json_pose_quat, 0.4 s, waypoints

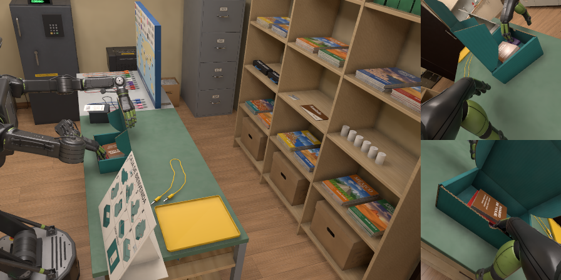R 408 -39 881, -1 0 -100, 100 1 -1, 78, tips 15 0 124, 21 94 125, 4 92 125, -13 95 122, -27 93 108. L 619 211 931, 9 -5 -99, -2 100 -5, 96, tips 15 12 123, 21 -106 124, 4 -106 125, -12 -107 122, -28 -102 103. Base. Camera 373 -1543 1899, 34 78 -52, 93 -36 7
{"right": {"position": [0.408, -0.039, 0.881], "rotation": [0.005, -0.705, -0.710, 0.004], "gripper": 0.078, "thumb": [0.015, 0.000, 0.124], "index": [0.021, 0.094, 0.125], "middle": [0.004, 0.092, 0.125], "ring": [-0.013, 0.095, 0.122], "little": [-0.027, 0.093, 0.108]}, "left": {"position": [0.619, 0.211, 0.931], "rotation": [0.047, -0.013, 0.998, -0.025], "gripper": 0.096, "thumb": [0.015, 0.012, 0.123], "index": [0.021, -0.106, 0.124], "middle": [0.004, -0.106, 0.125], "ring": [-0.012, -0.107, 0.122], "little": [-0.028, -0.102, 0.103]}, "base": [0.000, 0.000, 0.000]}

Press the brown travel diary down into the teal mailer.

{"right": {"position": [0.418, -0.038, 0.877], "rotation": [0.010, -0.705, -0.709, 0.009], "gripper": 0.080, "index": [0.021, 0.095, 0.125], "middle": [0.005, 0.095, 0.126], "little": [-0.028, 0.096, 0.107]}, "left": {"position": [0.619, 0.210, 0.931], "rotation": [0.046, -0.015, 0.998, -0.026], "middle": [0.004, -0.107, 0.126], "ring": [-0.013, -0.108, 0.121], "little": [-0.028, -0.105, 0.102]}}
